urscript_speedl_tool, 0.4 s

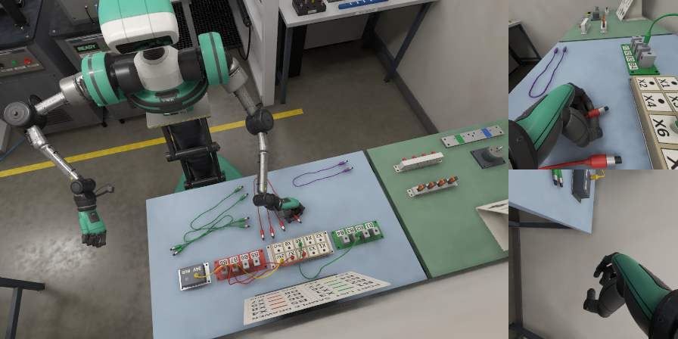R -641 1014 239, -46 68 -57, 77 -1 -63, 14, tips 17 27 107, 17 67 108, 7 43 75, -10 40 66, -22 39 59. L 153 1175 378, 30 87 -40, -81 0 -59, 6, tips 18 -31 106, 18 -59 108, 6 -44 74, -10 -40 66, -22 -39 60. Base. Camera 2021, -3 88 47, 100 3 0

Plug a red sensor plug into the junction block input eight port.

speedl(in_tool([0.000, 0.000, 0.000, 0.00, 0.00, 0.00]), a=5) # right
rq_move(218) # right
set_thumb([0.000, 0.000, 0.000]) # right
set_index([0.000, 0.000, 0.000]) # right
set_middle([0.000, 0.000, 0.000]) # right
set_ring([0.000, 0.000, 0.000]) # right
set_little([0.000, 0.000, 0.000]) # right
speedl(in_tool([0.000, 0.000, 0.000, 0.00, 0.00, 0.00]), a=5) # left
rq_move(254) # left
set_thumb([0.002, -0.022, -0.010]) # left
set_index([0.004, 0.017, -0.012]) # left
set_middle([0.000, 0.000, -0.008]) # left
set_ring([0.000, 0.000, -0.008]) # left
set_little([0.002, 0.000, -0.007]) # left
set_base([0.000, 0.000, 0.000])
